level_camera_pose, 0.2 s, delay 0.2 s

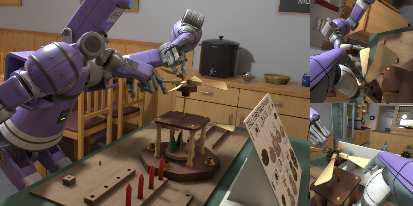R -6 208 935, 32 83 45, 94 -22 -25, 59, tips 15 -4 124, 15 97 125, 6 43 75, -10 41 66. L 95 160 1053, 27 84 -46, 84 3 55, 1, tips 16 -34 125, 16 -58 126, 6 -44 68, -10 -41 60. Base. Camera 485, 2 25 97, 100 -6 0
R498552484532583545594478475059t500500500i500500500m500500500r500500500 L524540513527584454584503555001t500500500i500500500m500500500r500500500 B500500500

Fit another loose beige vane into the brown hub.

Rt501500500 L524542513527585454584503554000t501495499i501506499
